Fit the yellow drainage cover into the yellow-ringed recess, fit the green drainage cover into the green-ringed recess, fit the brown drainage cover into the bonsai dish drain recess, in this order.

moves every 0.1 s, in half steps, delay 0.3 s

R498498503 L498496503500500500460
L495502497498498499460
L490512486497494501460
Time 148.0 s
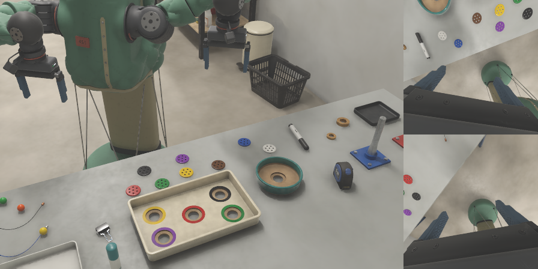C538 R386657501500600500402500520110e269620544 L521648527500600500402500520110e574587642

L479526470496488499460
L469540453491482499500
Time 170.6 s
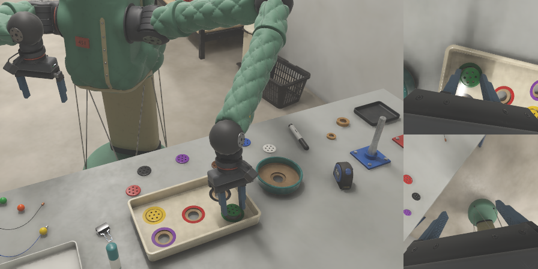C538 R386657501500600500402500520110e269620544 L523705431510597476408500460044e558604556

hold
hold
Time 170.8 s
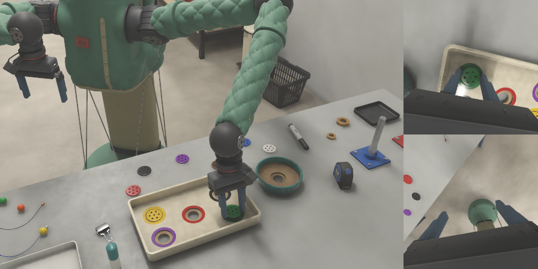C538 R386657501500600500402500520110e269620544 L523707431510596476408500461044e558604556

L499496502500500500510
L499496502500500500507
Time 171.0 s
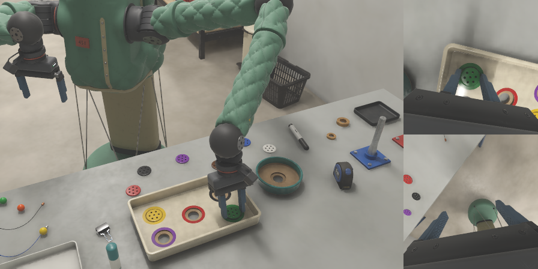C538 R386657501500600500402500520110e269620544 L523707431510596476408500461044e558605556

hold
hold
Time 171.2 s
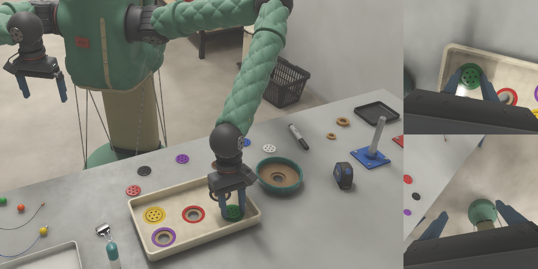C538 R386657501500600500402500520110e269620544 L523707431510596476408500461044e558605556

L498492503
L498488503
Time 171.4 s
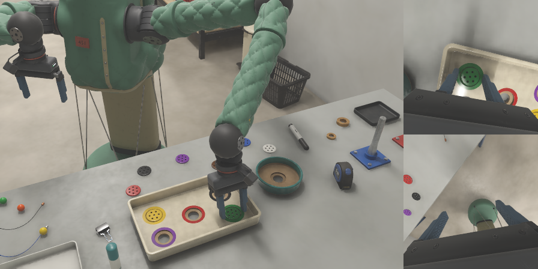C538 R386657501500600500402500520110e269620544 L523707431510597476408500461051e558605555

L499484502500500500469
L501484503
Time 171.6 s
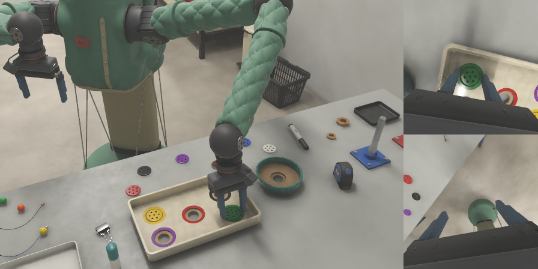C538 R386657501500600500402500520110e269620544 L523707431510597476408500461051e558605555

hold
L498496503
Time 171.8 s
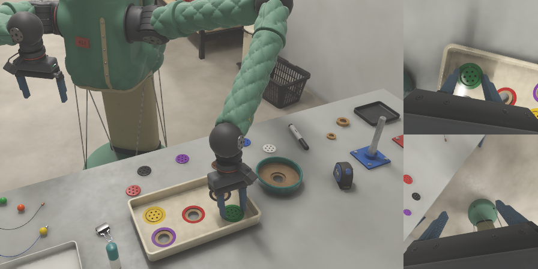C538 R386657501500600500402500520110e269620544 L523706431510597476408500461040e558604556

L498502503
L499504502
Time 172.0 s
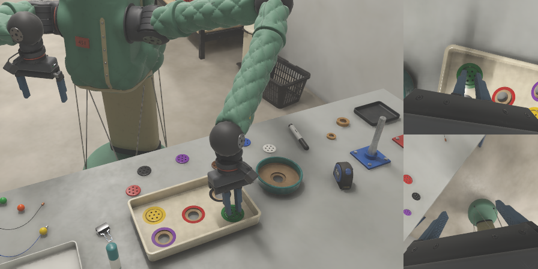C538 R386657501500600500402500520110e269620544 L523705431510597476408500461020e558604556

L501506503
L499506502
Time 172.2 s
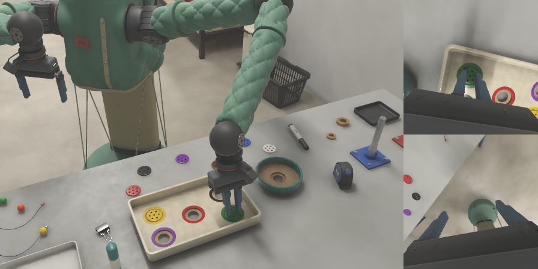C538 R386657501500600500402500520110e269620544 L523706431510597476408500461020e558604556

L498504503
hold
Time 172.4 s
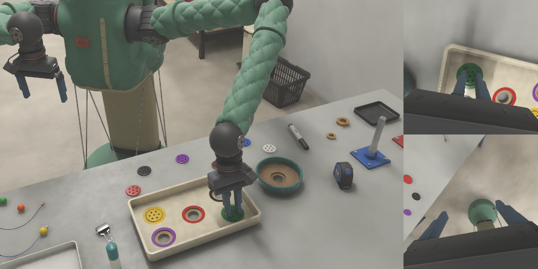C538 R386657501500600500402500520110e269620544 L523707431510597476408500461020e558604556

hold
hold
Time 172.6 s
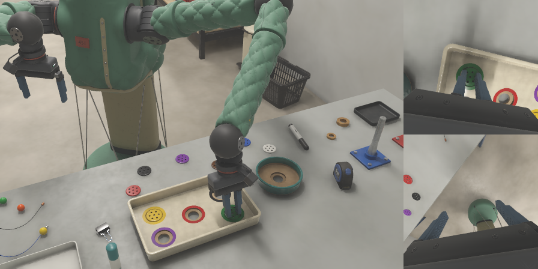C538 R386657501500600500402500520110e269620544 L523707431510597476408500461020e558605555

L499486504
L498468506
L496442517
L494428534500500500540
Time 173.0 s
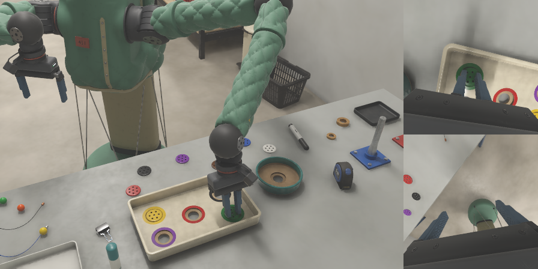C538 R386657501500600500402500520110e269620544 L523707431510597476408500461020e558605555

L490432563500500500540
L486450587501500498540
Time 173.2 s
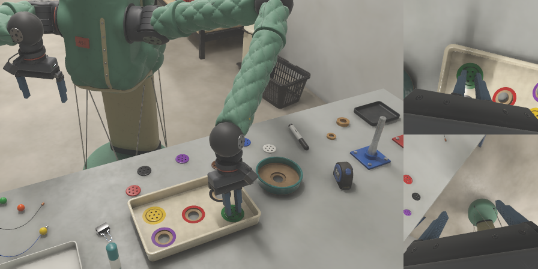C538 R386658501500600500402500520110e269620544 L523705431510597476408500461020e558604556

L485474600501500498540
L484490604500500500519
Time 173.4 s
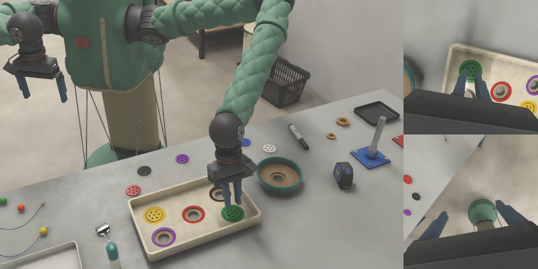C538 R386657501500600500402500520110e269620544 L523698434510597476408499461020e560602560

L485498607
L485498607
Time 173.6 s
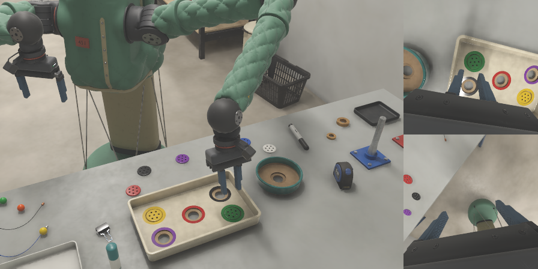C538 R386657501500600500402500520110e269620544 L521693442510596476408500461043e565602568

L485500600
L486502591
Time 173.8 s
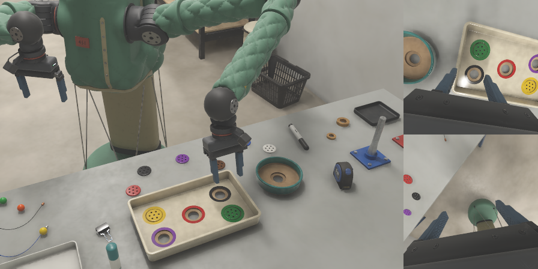C538 R386657501500600500402500520110e269620544 L520692453510596475408500461062e570604575

L489512582
L491532573
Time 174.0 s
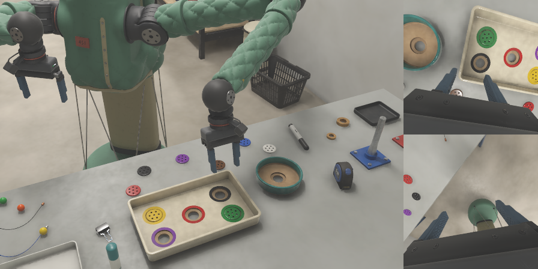C538 R386657501500600500402500520110e269620544 L518692463510596475408499461062e576609584

L492544559
L496538536
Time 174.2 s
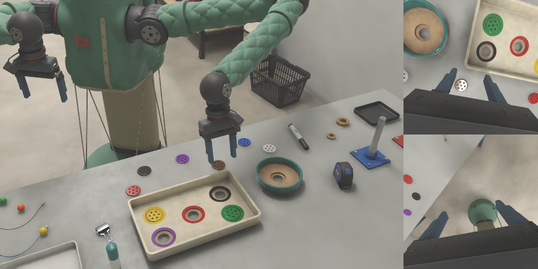C538 R386657501500600500402500520110e269620544 L517693472510596475408499461062e580616590

L498526518
hold
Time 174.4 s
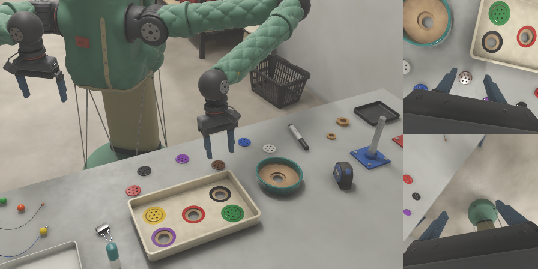C538 R386657501500600500402500520110e269620544 L516696480510596475408499461062e583622595

hold
hold
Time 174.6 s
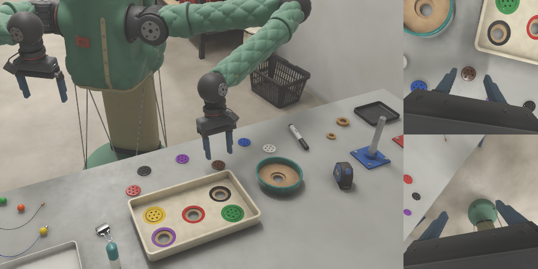C538 R386657501500600500402500520110e269620544 L515700483510596475408499461062e584623597

L499506504e497512483
L501518503e498518482
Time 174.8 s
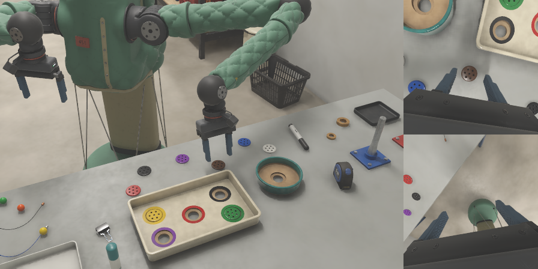C538 R386657501500600500402500520110e268620544 L515702484510596476408500461062e584623597

L501530503e499520483
L501532503500500500500e501526484
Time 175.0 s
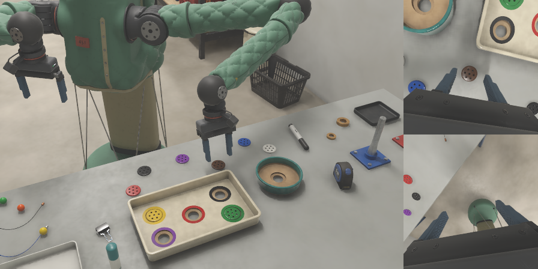C538 R386657501500600500402500520110e269620544 L515702484510596476408500461062e584623597

L501524506
L499514504
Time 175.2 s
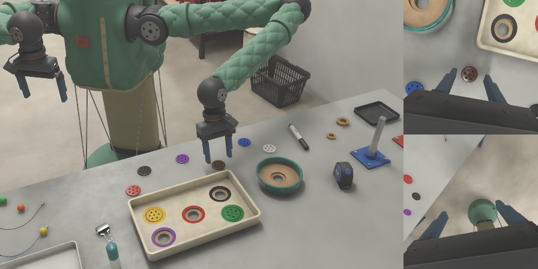C538 R386657501500600500402500520110e269620544 L515705484510597476408500461062e584624596

L499502504
hold
